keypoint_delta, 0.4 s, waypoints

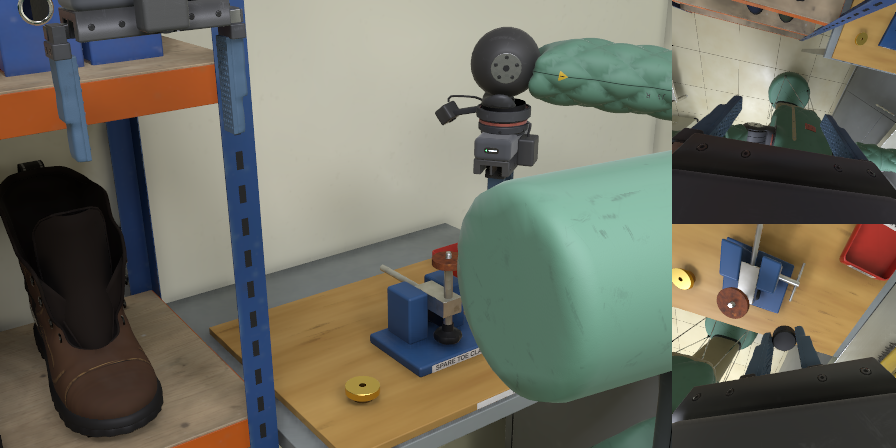R 207 404 1050, -1 100 0, 42 0 91, 31. L -139 152 600, 0 100 0, 86 0 52, 110. Base. Camera 1515, -1 36 93, 100 4 0

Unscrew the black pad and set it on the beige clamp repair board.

R557558531511500528490500469 L500500500
